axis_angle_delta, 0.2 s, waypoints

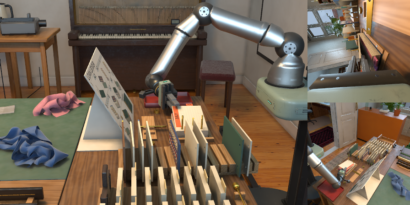R 528 146 70, -34 92 -18, 0 -19 -98, 15. Base. Camera 689 1434 575, -5 -93 -35, -100 6 1

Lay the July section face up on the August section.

position: 0.1 -0.2 0.0; rotation: 0.76 0.64 0.05 0.2; gripper: 3.9
base: 0.0 0.0 0.0
